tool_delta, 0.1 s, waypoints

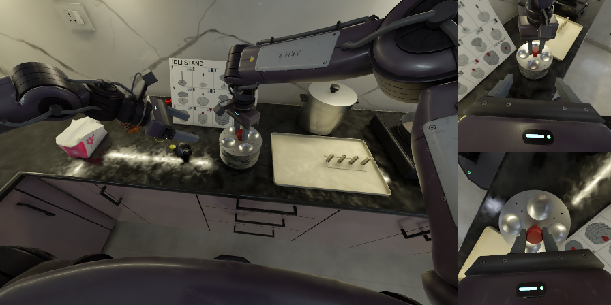R 44 437 429, 0 100 0, -61 0 79, 32. L -117 334 357, 70 64 31, 40 0 -92, 90. Base. Head 6 52. Camera 1448, 0 79 62, 100 0 0

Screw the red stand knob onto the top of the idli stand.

R500500500500500523468 L501500500500499499501 B500500500
